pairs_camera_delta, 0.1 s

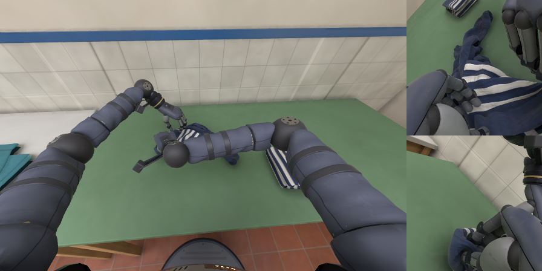R -170 59 575, -17 45 88, -47 -82 32, 0, tips 17 40 125, 23 56 127, 3 53 126, -12 47 122, -27 49 109. L -135 -32 665, 0 70 72, -99 -8 9, 30, tips 15 -25 125, 21 -69 125, 4 -70 125, -12 -70 122, -27 -72 110. Head 0 46. Camera 522, 0 -70 -72

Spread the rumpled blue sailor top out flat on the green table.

R: position x=+0 y=+0 z=+0 thumb thumb_x=+2 thumb_y=+35 thumb_z=-18 index index_x=-4 index_y=-21 index_z=-9 middle middle_x=+1 middle_y=-11 middle_z=-5 ring ring_x=+0 ring_y=+0 ring_z=+0 little little_x=+0 little_y=+0 little_z=+0 | L: position x=+0 y=+4 z=+5 grip=+1 thumb thumb_x=+0 thumb_y=+0 thumb_z=+0 index index_x=+0 index_y=+0 index_z=+0 middle middle_x=+0 middle_y=+0 middle_z=+0 ring ring_x=+0 ring_y=+0 ring_z=+0 little little_x=+0 little_y=+0 little_z=+0
